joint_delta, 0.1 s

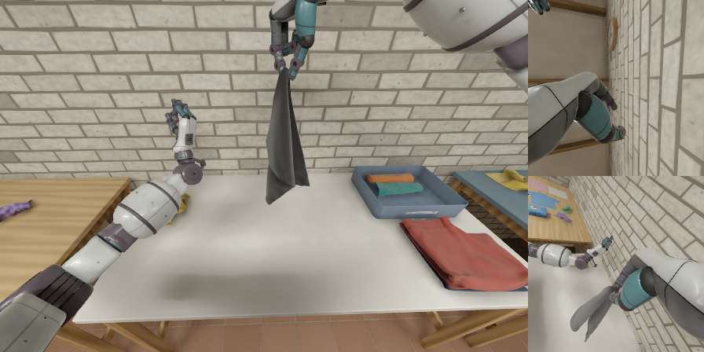R joints 116 39 -60 102 -87 86 -160, 652 -55 1429, 0 3 -100, 69 72 3, 0, tips 22 48 152, 25 70 154, 9 56 81. L joints 59 35 -41 84 75 61 -98, 886 343 1263, 63 63 45, 0 58 -81, 26, tips 21 -25 153, 22 -88 155, 9 -54 93. Torso joints 516. Base. Head 0 38. Camera 176 0 1502, 79 0 -62, 0 -100 0

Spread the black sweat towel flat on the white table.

Rt500502499i500498499m500500500 L511494477485424537456495t500496500i500504500m500500501 B500500500
